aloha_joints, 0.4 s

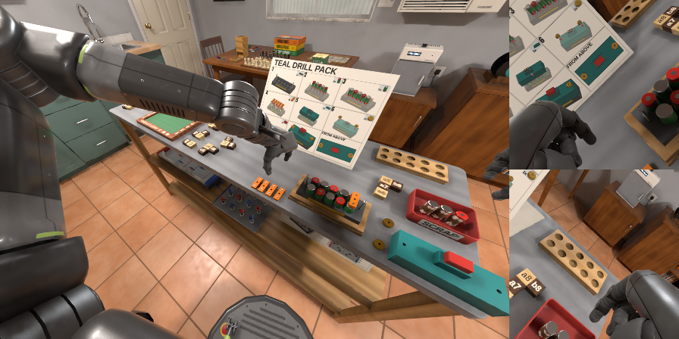R joints 96 72 -61 119 73 -94 52, 458 -335 151, 0 1 -100, 98 -17 0, 21, tips 15 21 124, 15 73 126, 7 43 74, -10 40 66, -21 39 60. L joints 137 36 -124 119 82 -44 59, 469 79 82, 0 -1 -100, -88 48 -1, 38, tips 15 -10 124, 15 -83 125, 6 -43 74, -10 -40 66, -21 -39 60. Torso joints 213. Base. Head 18 40. Camera 134 25 417, 64 24 -73, 31 -95 -4
[2.397, 0.635, -2.165, 2.083, 1.423, -0.772, 1.036, 0.40, 0.015, -0.010, 0.124, 0.015, -0.083, 0.125, 0.006, -0.043, 0.074, -0.010, -0.040, 0.066, -0.021, -0.039, 0.060, 1.684, 1.258, -1.060, 2.082, 1.278, -1.633, 0.916, 0.22, 0.015, 0.021, 0.124, 0.015, 0.073, 0.126, 0.007, 0.043, 0.074, -0.010, 0.040, 0.066, -0.021, 0.039, 0.060, 0.213, 0.000, 0.000, 0.000, 0.314, 0.700]

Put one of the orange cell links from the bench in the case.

[2.302, 0.802, -2.184, 2.166, 1.206, -0.881, 1.195, 0.39, 0.015, -0.010, 0.124, 0.015, -0.083, 0.125, 0.006, -0.043, 0.075, -0.010, -0.040, 0.066, -0.021, -0.039, 0.060, 1.682, 1.258, -1.061, 2.082, 1.276, -1.631, 0.915, 0.22, 0.015, 0.021, 0.124, 0.015, 0.073, 0.126, 0.006, 0.044, 0.074, -0.010, 0.040, 0.065, -0.021, 0.039, 0.060, 0.213, 0.000, 0.000, 0.000, 0.314, 0.700]
